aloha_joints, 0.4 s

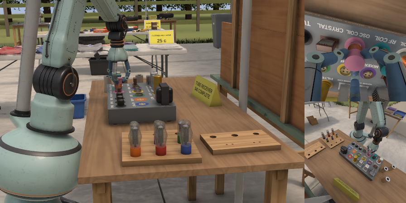R joints -35 2 117 -8 52 -9, 304 215 117, -1 0 -100, 67 74 0, 25, tips 0 -21 144, 17 9 143, -18 9 143. Torso joints 148. Base. Camera -421 -1279 459, 50 83 -26, 85 -52 -2
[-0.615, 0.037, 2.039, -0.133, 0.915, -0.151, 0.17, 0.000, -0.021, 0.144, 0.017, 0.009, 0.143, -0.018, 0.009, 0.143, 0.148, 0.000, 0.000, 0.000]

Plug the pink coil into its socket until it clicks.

[-0.616, 0.032, 2.037, -0.130, 0.927, -0.154, 0.20, 0.000, -0.025, 0.144, 0.019, 0.011, 0.144, -0.020, 0.011, 0.144, 0.147, 0.000, 0.000, 0.000]
